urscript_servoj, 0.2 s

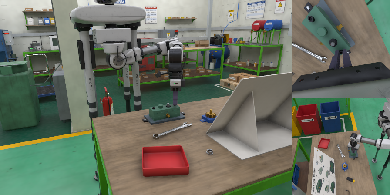R joints -92 100 88 122 81 86 -94, 595 208 77, 1 1 -100, -90 43 0, 12. Torso joints 626. Base. Camera 1435 -237 414, -90 31 -31, 34 94 -3
servoj([-1.6020, 1.7398, 1.5436, 2.1267, 1.4210, 1.5035, -1.6434])
rq_move(228)
set_torso([0.626])
set_base([0.000, 0.000, 0.0000])

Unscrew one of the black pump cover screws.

servoj([-1.6032, 1.7618, 1.5544, 2.1293, 1.4075, 1.4866, -2.1653])
rq_move(254)
set_base([0.000, 0.000, -0.0001])
